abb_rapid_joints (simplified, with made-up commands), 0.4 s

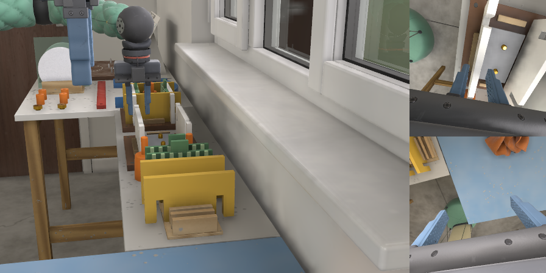R joints -16 126 23 117 122 -78 36, 617 -407 338, 0 0 -100, 0 -100 0, 110. L joints 94 50 -95 113 -88 87 -27, 711 201 121, 0 0 -100, 100 -1 0, 30. Torso joints 557. Base. Camera 650 -1039 445, 17 94 -31, 98 -18 0
T_ROB_R: MoveAbsJ [-15.5,125.6,23.4,117.5,122.4,-78.1,36.3], v10, fine, tool0;
T_ROB_R: g_MoveTo 110.0;
T_ROB_L: MoveAbsJ [94.4,49.8,-94.7,113.5,-88.3,87.4,-27.2], v10, fine, tool0;
T_ROB_L: g_MoveTo 30.2;
Set_torso [557.3];
Set_base [0.0,0.0,0.0];

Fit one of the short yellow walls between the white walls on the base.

T_ROB_R: MoveAbsJ [-15.7,125.6,23.4,117.5,122.3,-78.0,36.3], v10, fine, tool0;
T_ROB_L: MoveAbsJ [96.3,44.4,-93.0,111.0,-85.6,89.5,-38.7], v200, fine, tool0;
Set_torso [558.5];
